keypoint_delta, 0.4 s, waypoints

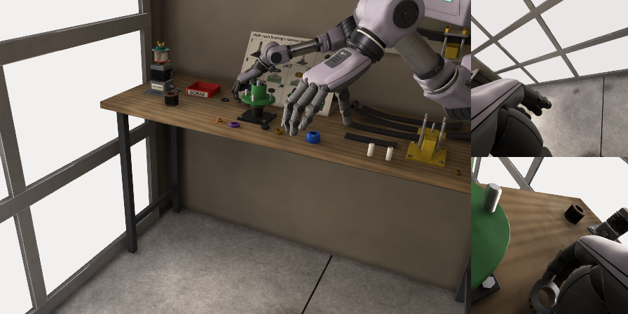R 67 613 1788, 1 100 0, -100 1 -4, 41, tips 15 19 124, 23 75 125, 5 76 125, -11 40 63, -27 37 57. L 162 299 760, 0 100 0, 97 0 25, 96, tips 15 12 123, 26 -105 124, 5 -106 125, -16 -106 122, -40 -102 103. Base. Camera 644, 2 44 90, 100 -4 0

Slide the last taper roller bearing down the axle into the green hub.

R483429469485501489517501509t501510498i499493499m500492498r500500495l500500497 L500500500 B500500500
